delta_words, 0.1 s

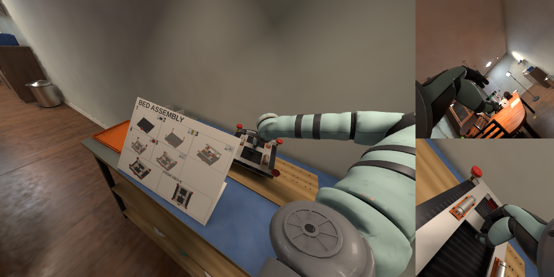R 272 395 488, 0 100 -1, 44 1 90, 12, tips 13 28 103, 19 55 105, 5 50 105. L -600 39 0, -69 57 44, 48 82 -31, 43, tips 13 -11 104, 20 -67 106, 5 -67 105. Base. Head -42 28. Camera 491, 8 60 80, 99 -14 0

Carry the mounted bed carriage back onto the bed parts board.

R left 4 up 3 away 1 tipaway 0 close 12t502521491i500491497m500491496 L near 1 tipaway 0 close 1t500500500 B500500500
